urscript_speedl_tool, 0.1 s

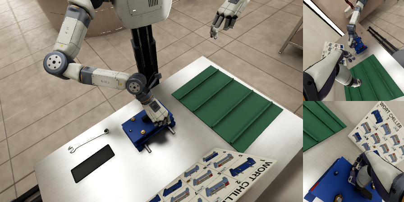R -24 663 352, 0 100 0, 70 0 -71, 4, tips 17 32 106, 18 60 108, 6 43 70, -10 40 62, -21 40 55. L 245 398 609, 0 100 0, 78 0 63, 70, tips 15 -5 125, 24 -89 125, 6 -89 125, -10 -40 66, -22 -40 59. Base. Camera 745, -9 82 57, 99 10 0

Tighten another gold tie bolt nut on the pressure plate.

speedl(in_tool([0.001, -0.009, 0.006, 0.00, 0.00, 1.13]), a=5) # right
rq_move(255) # right
set_thumb([0.000, 0.000, 0.000]) # right
set_index([0.000, 0.000, 0.000]) # right
set_middle([0.000, 0.000, -0.018]) # right
set_ring([0.001, -0.001, -0.018]) # right
set_little([-0.006, 0.001, -0.016]) # right
speedl(in_tool([0.000, 0.000, 0.000, 0.00, 0.00, 0.00]), a=5) # left
rq_move(68) # left
set_thumb([0.000, 0.000, 0.000]) # left
set_index([0.000, 0.000, 0.000]) # left
set_middle([0.000, 0.000, 0.000]) # left
set_ring([0.000, 0.000, 0.000]) # left
set_little([0.000, 0.000, 0.000]) # left
set_base([0.000, 0.000, 0.00])
